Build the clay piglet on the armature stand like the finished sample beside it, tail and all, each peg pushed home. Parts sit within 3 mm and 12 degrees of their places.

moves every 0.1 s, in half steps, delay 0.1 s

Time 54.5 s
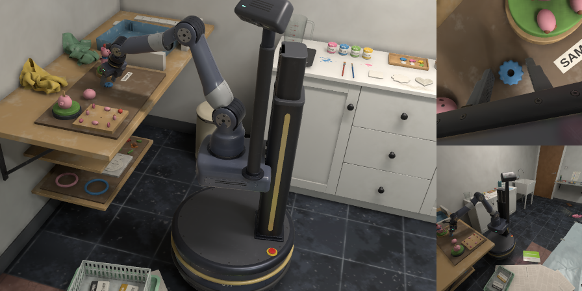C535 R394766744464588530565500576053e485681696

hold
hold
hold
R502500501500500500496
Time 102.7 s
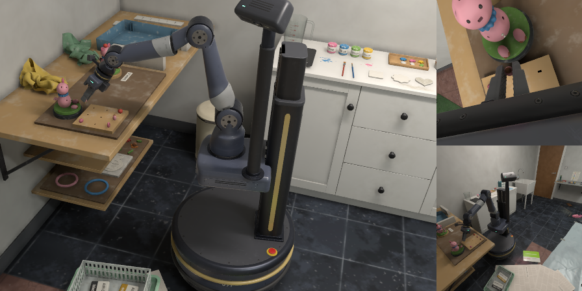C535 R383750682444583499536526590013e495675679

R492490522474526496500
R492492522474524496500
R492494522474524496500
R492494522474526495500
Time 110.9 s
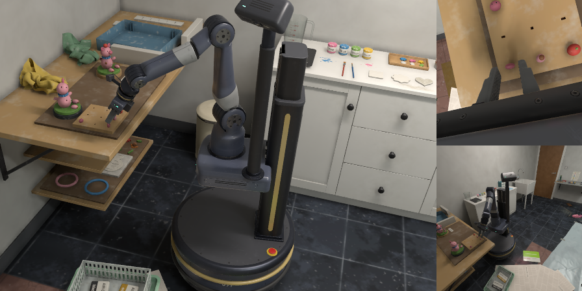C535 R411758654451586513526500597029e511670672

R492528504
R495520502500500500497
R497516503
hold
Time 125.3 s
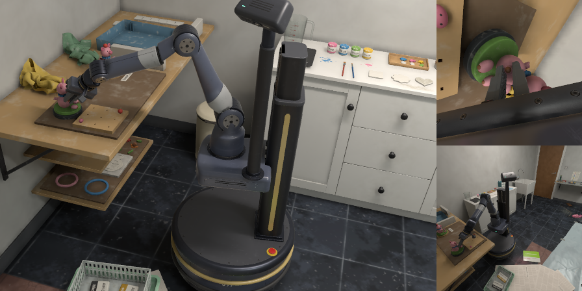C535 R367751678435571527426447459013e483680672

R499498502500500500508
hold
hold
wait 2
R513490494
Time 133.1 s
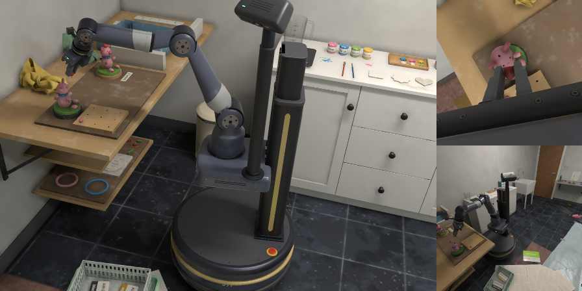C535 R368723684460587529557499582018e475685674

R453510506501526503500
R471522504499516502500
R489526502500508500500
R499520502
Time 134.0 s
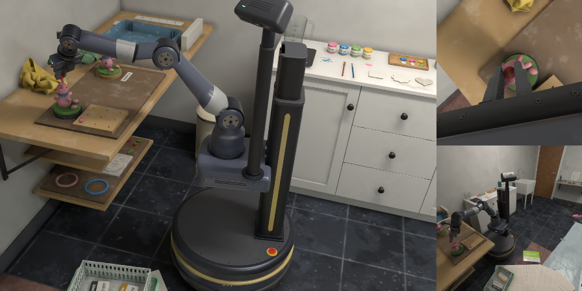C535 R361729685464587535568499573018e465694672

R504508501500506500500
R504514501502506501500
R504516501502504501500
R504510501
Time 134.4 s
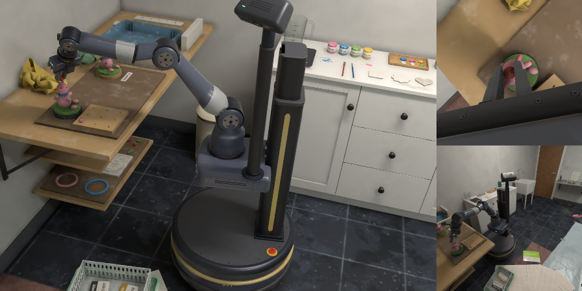C535 R361731685464586537571499571018e465694672

R502504501
hold
hold
hold
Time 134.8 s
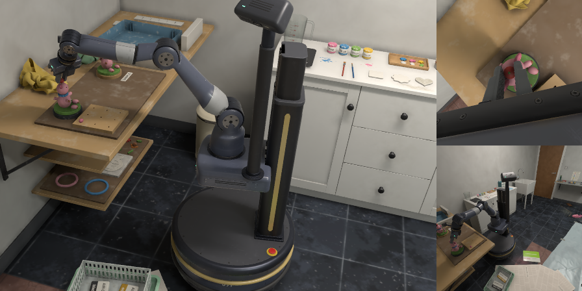C535 R361733685465586537571499570018e465694672

hold
hold
hold
hold
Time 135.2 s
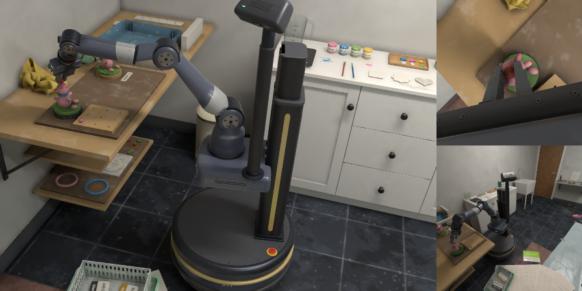C535 R361733685465586537571499570018e465694672

R502502501
R502506501
R502508501
R504506501
hold
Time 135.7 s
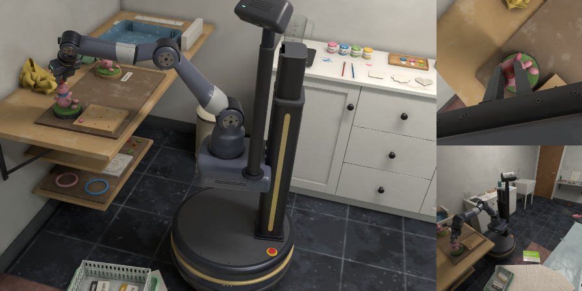C535 R361734685465586537571499571018e465693672

R502500501500500500510
R502500501500500500508
hold
hold
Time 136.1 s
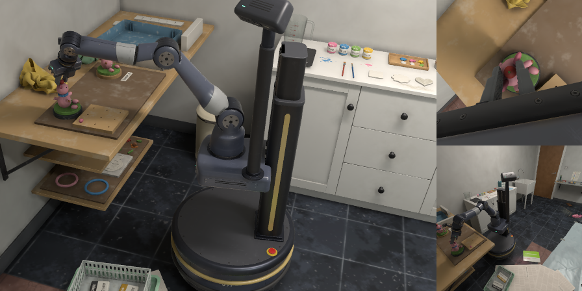C535 R361734685464586537571499571026e465693672

hold
hold
R504484500
R508470496500500500503
R514460490496504499500
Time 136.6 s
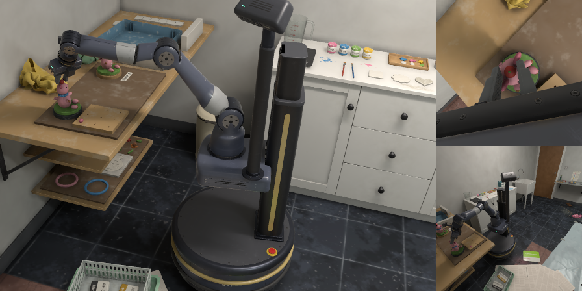C535 R362732684465586537571499571026e465693672

R518460486491508496500
R521472484482514496500
R523486485476522495500
R523498485473524492500
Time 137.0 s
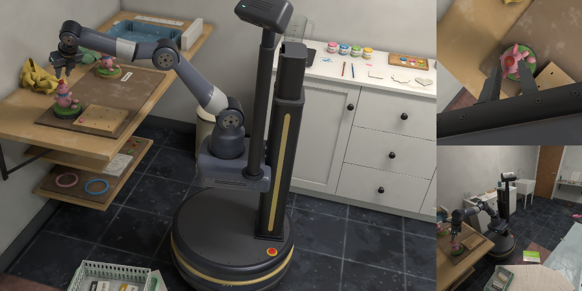C535 R365725681470590531577504564029e464694671

R521506484473524492500
R521510484473524492500
R523510485473524492500
R523514485473524492500
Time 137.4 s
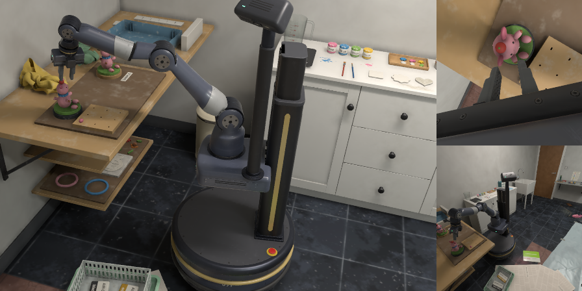C535 R370727677480597515589511545029e461697674

R523516485472524494500
R520518486472524494500
R520518486473524492500
R521520484473522492500
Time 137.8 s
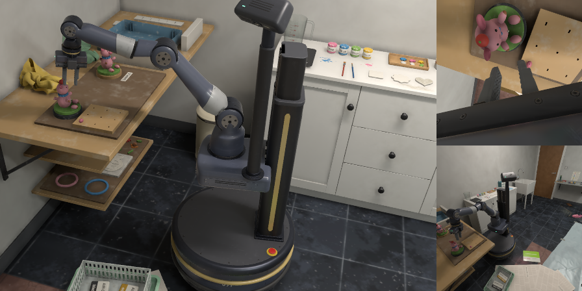C535 R374732673487599498596513525029e463695677

R521520484472524494500
R521520484472524494500
R521522484473524492500
R518524486473524492500
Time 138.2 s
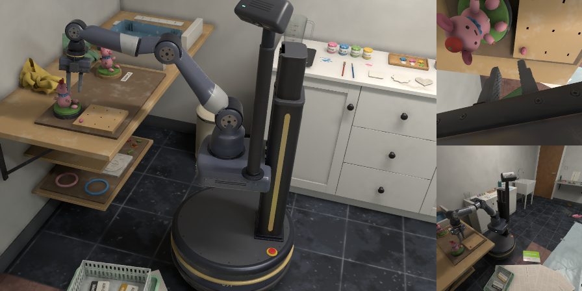C535 R378737670490597479599511505029e467691680

R518528486472522494500
R519530484472524494500
R519532484473524492500
R516540480475522493500
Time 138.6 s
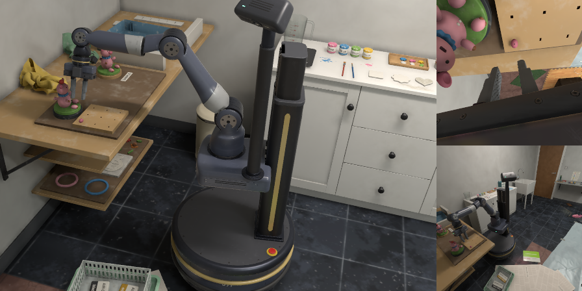C535 R381743666490592463599506487029e471688682

R511548481477520493500
R508550484484512496500
R504542489
R501524492
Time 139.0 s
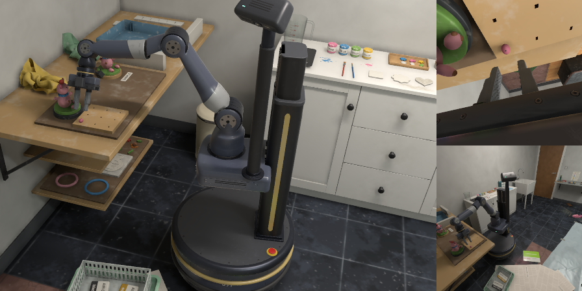C535 R383754662488587452597499475029e473687683

R501506498
hold
hold
R501512498500502500500
R497524497499502502496
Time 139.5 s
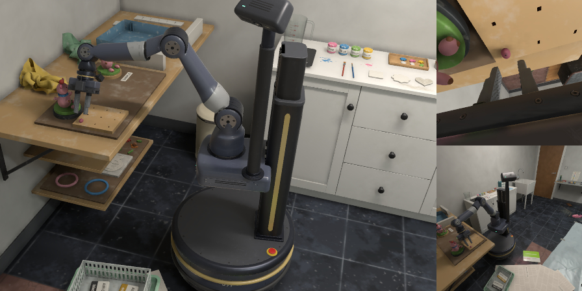C535 R383756662488587452597499475029e472687683

R498528495
R500524496
R501518496500500500497
R501512496
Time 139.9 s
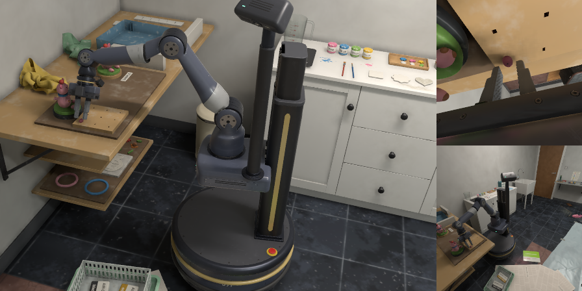C535 R382762661487587452597500475025e471688682

R501506498
hold
hold
hold
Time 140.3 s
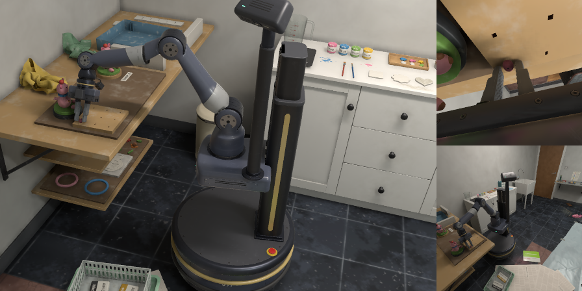C535 R382763660487587452597500475022e470689682

R502498501500500500496
hold
R502498501500500500496
hold
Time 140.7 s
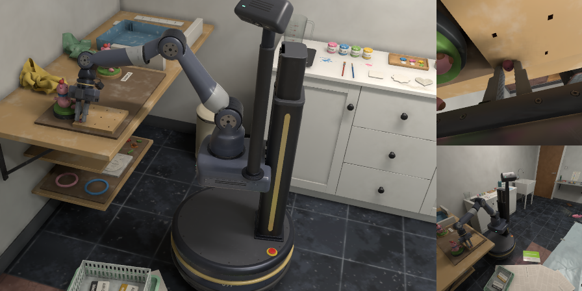C535 R382763660488587452597500475015e470689682

R502498501500500500496
hold
R502492501
R502480501
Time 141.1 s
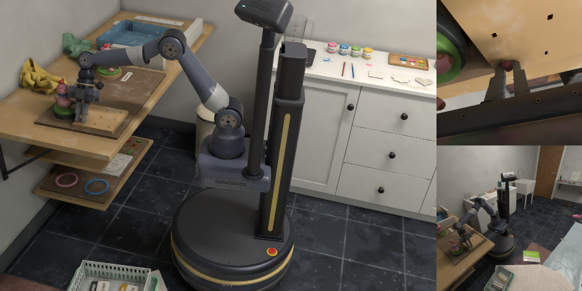C535 R382763660488587452597500475015e470689682

R503466503500498504500
R504454506501498509500
R504452512502496518500
R503460516502494529500
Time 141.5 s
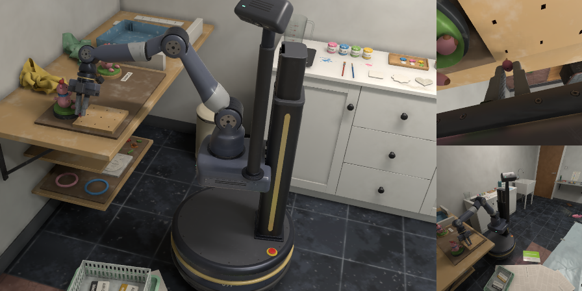C535 R383754661482586453597507476015e475685682

R504470518501494532500
R505474521503494533500
R505478521502492535500
R505482521502492535500
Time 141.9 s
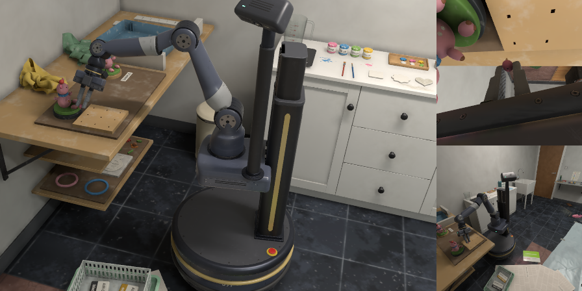C535 R383749665466581453594528481015e482681683

R504484523502492535500
R504484523502492535500
R503484520502494535500
R503486520502494535500
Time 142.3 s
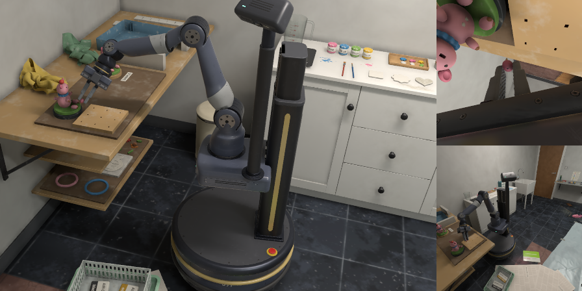C535 R384746670446569451582555488015e492676685

R505488521504492536500
R502488522502492535500
R502488522502492535500
R502488522502492535500
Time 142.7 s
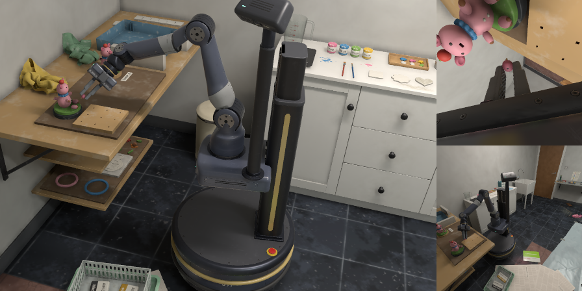C535 R384743674433553448565575493015e496674686

R501490520504494536500
R499490521504494536500
R497490520502492535500
R497490520502492535500
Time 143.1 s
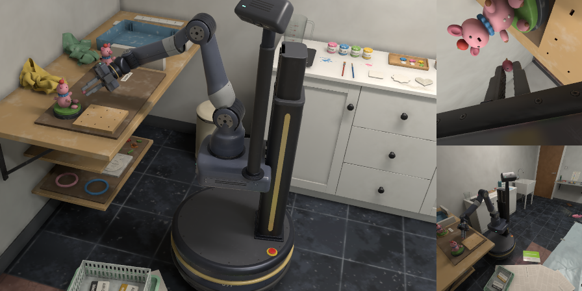C535 R384741678425538446546588497015e496675688

R493492519502492535500
R491492518504492536500
R481494516503494533500
R472494513502494529500
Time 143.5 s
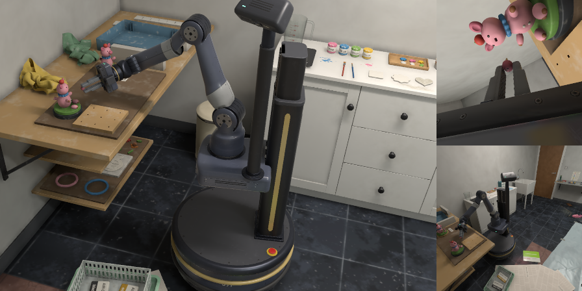C535 R381740683421516442519598501015e489678693

R466498506500496522500
R468500501500498511500
R478500496
hold
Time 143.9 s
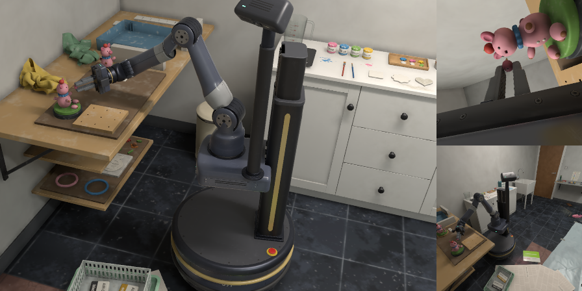C535 R374740683421509440510600502015e482682695

hold
hold
hold
R494502498497502501500
R489502496495502502500
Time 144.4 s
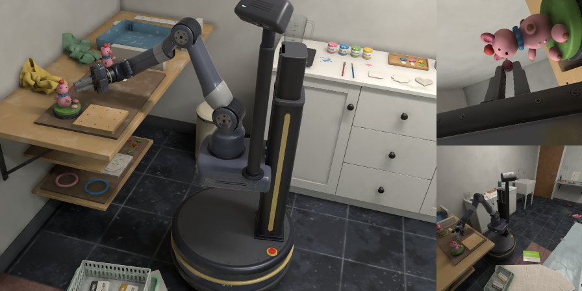C535 R374740683420509440510600502015e482683695

R486502497
R485500499
R492500499
hold
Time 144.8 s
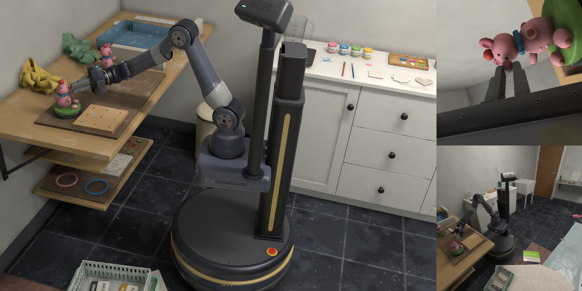C535 R371740682420507440509600500015e479684695

hold
hold
hold
hold
R503498499
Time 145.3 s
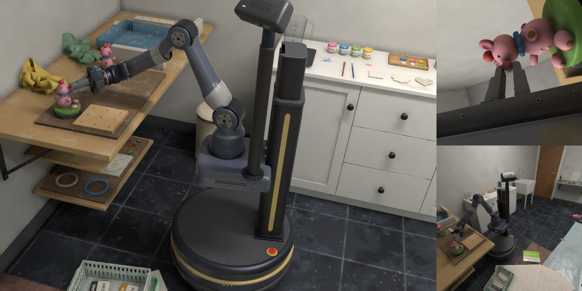C535 R371740682420507440509600500015e479684695

hold
hold
hold
R497500501
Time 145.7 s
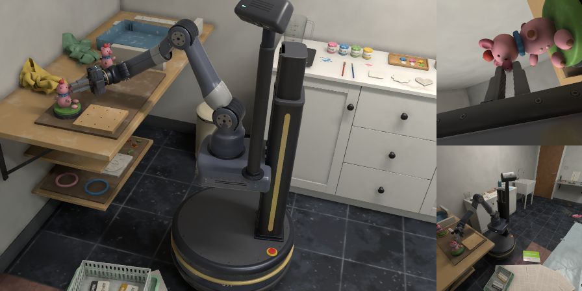C535 R371740682420507440509600500015e480684695

R494500500499500497500
R492500499
R494500500
hold
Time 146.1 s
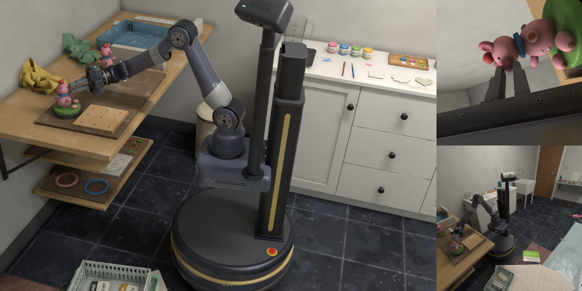C535 R369740682420507440510600499015e479684695

R500500500
hold
hold
hold
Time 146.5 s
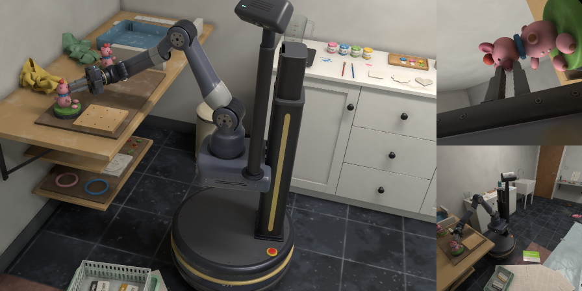C535 R369740682420507440510600499015e479685695

R500500500500500500510
R500500500500500500508
hold
hold
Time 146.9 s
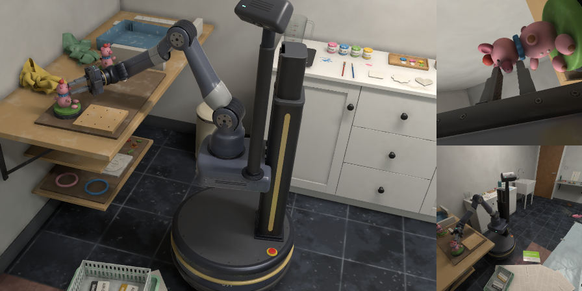C535 R369741682420507440510600499025e478685695

hold
hold
hold
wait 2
R513496505
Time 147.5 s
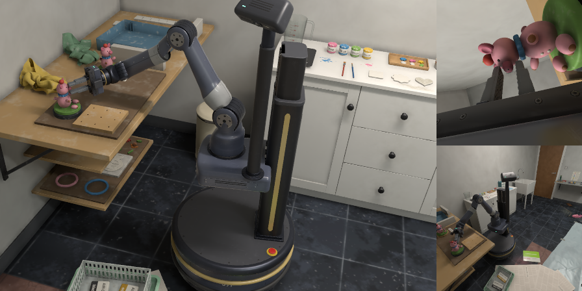C535 R369741682420507440510600499023e478685695

R528494511500500500540
R541492515500500500540
R551490519500500500540
R561478519500500500536
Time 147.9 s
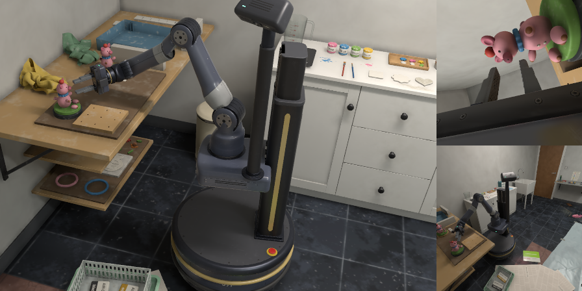C535 R377739685420507440510600499043e484681696

R569468515
R569462511
R559460507
R545466504
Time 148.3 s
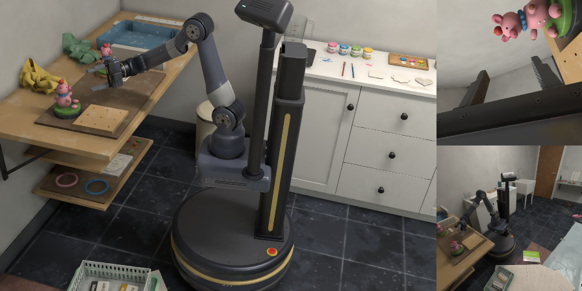C535 R390733687420507441510600499070e494676694

R533474502
R517488500
R506494502
hold
